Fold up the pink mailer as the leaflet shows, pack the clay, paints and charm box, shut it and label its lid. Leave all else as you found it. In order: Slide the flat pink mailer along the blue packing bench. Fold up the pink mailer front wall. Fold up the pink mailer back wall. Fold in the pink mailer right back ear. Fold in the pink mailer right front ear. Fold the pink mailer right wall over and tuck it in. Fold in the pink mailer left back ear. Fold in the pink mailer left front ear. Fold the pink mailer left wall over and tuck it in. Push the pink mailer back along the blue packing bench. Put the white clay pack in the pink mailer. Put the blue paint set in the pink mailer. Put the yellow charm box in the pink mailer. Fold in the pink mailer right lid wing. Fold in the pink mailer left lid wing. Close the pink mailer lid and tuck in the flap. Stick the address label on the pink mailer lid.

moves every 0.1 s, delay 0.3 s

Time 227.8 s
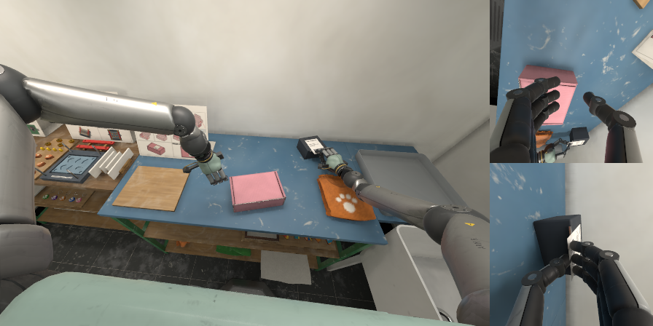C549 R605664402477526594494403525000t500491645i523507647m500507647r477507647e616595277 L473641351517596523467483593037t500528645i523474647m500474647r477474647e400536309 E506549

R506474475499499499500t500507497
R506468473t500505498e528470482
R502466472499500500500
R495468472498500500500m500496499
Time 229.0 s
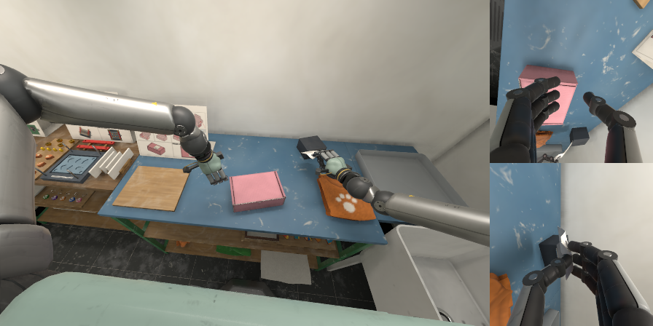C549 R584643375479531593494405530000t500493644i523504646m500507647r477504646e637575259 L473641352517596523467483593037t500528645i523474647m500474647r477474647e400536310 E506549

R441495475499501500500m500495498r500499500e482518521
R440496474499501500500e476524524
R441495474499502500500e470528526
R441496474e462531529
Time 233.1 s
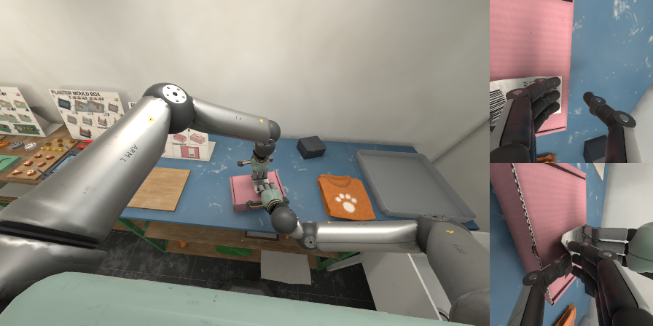C549 R522657340487559580491419558000t500492645i523504646m500507647r477504646e612603276 L515659369496596527484473595036t500528645i523474646m500474646r477474646e462550321 E506549

R498497501t500499500m500499500 Li500496501m500496501
R498496501i500501500m500501500r500501500
R498496501t500499500
R498496501t500499500i500502500m500502500r500502500 Lm500495501
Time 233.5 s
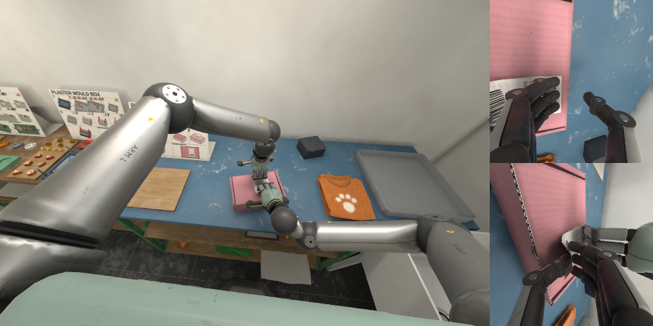C549 R522657340487559580491419558000t500492645i523504646m500507647r477504646e612603276 L515659369496596527484473595036t500528645i523473646m500474647r477474647e461549321 E506549

R498496502t500498500i500502500r500502500 Lr500495501
R499497496t500494500i500506500m500505500r500506500
R501498486t500489500i500510501m500508500r500510501
R503498479t500486500i500512501m500509500r500512501 Lr500495502
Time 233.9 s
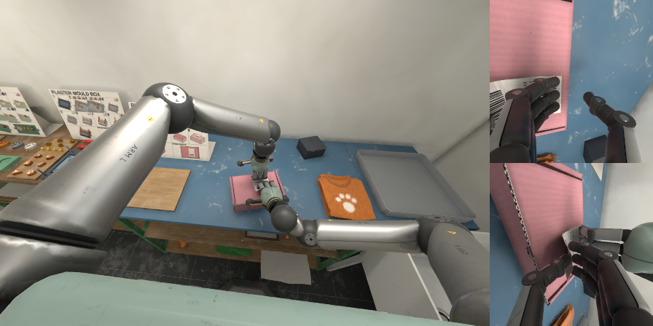C549 R522655341487559580491419558000t500491645i523505646m500508647r477505646e612603275 L515659369496596527484473595037t500528645i523473646m500474647r477474647e461549321 E506549

R507499476t500492500
R514497479 L499504498i500497502
R523491488e519486492 L499503498
R531486497t500501500e535478478 L501503495i500498501
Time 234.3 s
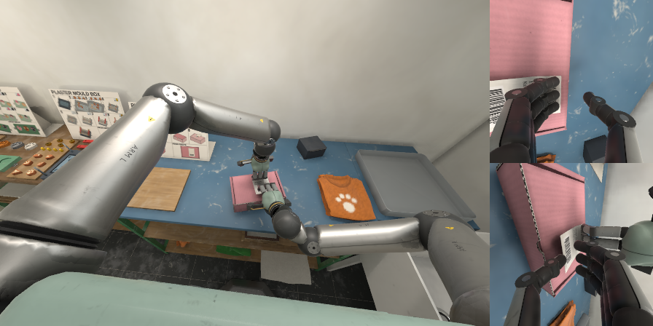C549 R523654335486559580491419558017t500481645i523515646m500516647r477515647e612601277 L515659369496596527484473595037t500528645i523473646m500474647r477474647e462549321 E506549

R536481504e544471467 L502503489i500498501r500495501
R538480509501500500500e544467462 L503503483m500497501
R540481513e539464463 L503503478
R540484517500499500500 L502503475m500497501r500494501
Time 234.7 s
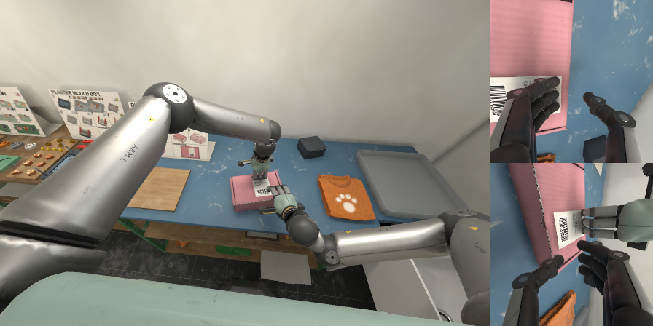C549 R534650331487559580491419558021t500479645i523518647m500518647r477518647e620595274 L515659368496596527484472595038t500528645i523474647m500473647r477474647e462549321 E506549

R541485521 L502503474
R544486526 L502503473i500497500m500497501
R544487528 L502504472
R535489522 L502504474
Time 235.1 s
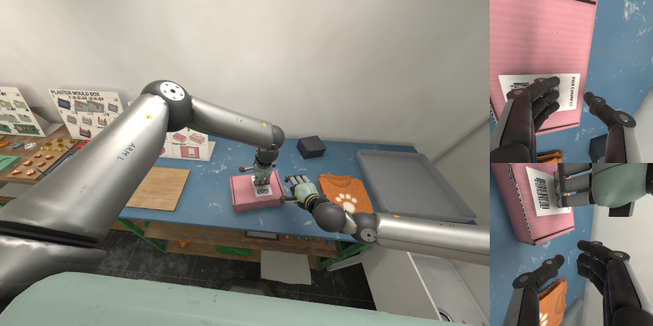C549 R551642338486558580491418557020t500480645i523518647m500518647r477518647e635580259 L517658360496596528484472595037t500528645i523474647m500473647r477474647e461548321 E506549

R518494511 L502503476
L501504481i500498500r500495500
R498499499500500499500 L499504488
L498498494
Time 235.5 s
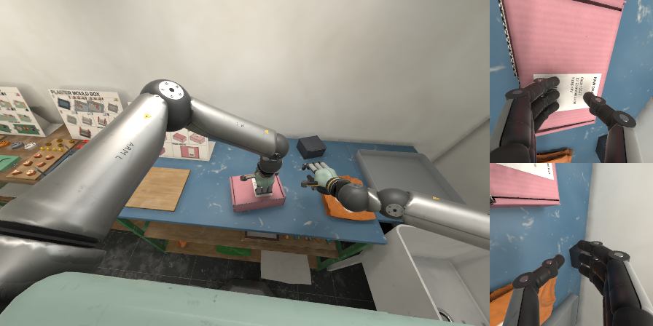C549 R568637348486558580491419558020t500480645i523518647m500518647r477518647e641570250 L518659350496596528484472595037t500528645i523473647m500473647r477473647e461548321 E506549

L496486496500500500500r500495501
L486475494501499498500i500501500m500498500r500499501
L468472487502497495500m500502499r500503500e460476503
L453475482502495492500r500504500
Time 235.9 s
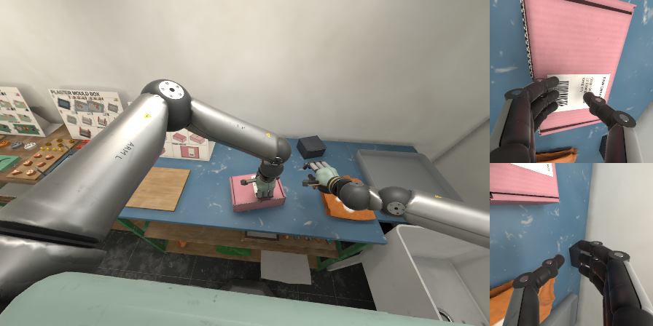C549 R569637348486559580490419558020t500480645i523518647m500518647r477518647e641570250 L519658346496596527484472595039t500528645i523472647m500472648r477470647e461548321 E506549

L447479480502494491500r500504499
L444480479502494491500
L445480478502494491500m500501500
L447480478502494491500e431491479
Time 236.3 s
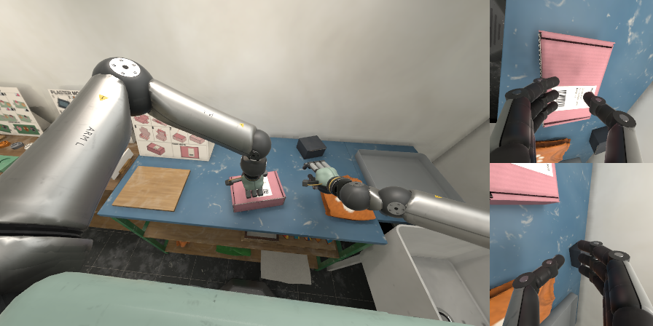C549 R568637348486559580490419558020t500480645i523518647m500518647r477518647e641570250 L504647340502595530477471593038t500528645i523473647m500473647r477472647e445539322 E506549

L446480478503493491500e426491470
L457484482502495493500e441499471
L477492490e468502483
hold
